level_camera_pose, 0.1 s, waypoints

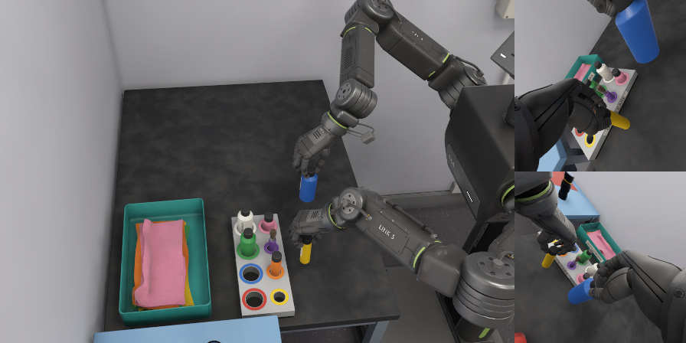R 149 889 835, 0 100 0, -91 0 -41, 15, tips 13 25 105, 19 53 106, 3 54 105, -11 47 102, -23 49 92. L 141 981 711, 0 100 0, 93 0 -36, 16, tips 13 -24 104, 17 -53 105, 4 -53 106, -11 -47 102, -23 -49 92. Base. Camera 1107, 2 73 68, 100 -3 0
R537722459500600500409500459015t500500500i500500500m500500500r500500500l500500500 L535745428500600500593500464016t500500500i500500500m500500500r500500500l500500500 B500500500

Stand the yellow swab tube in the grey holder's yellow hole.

R537722459500600500409500459001t502518494i498489496m500493497 L533741418500600500596500471001t501483494i500510497m500505498 B499500500
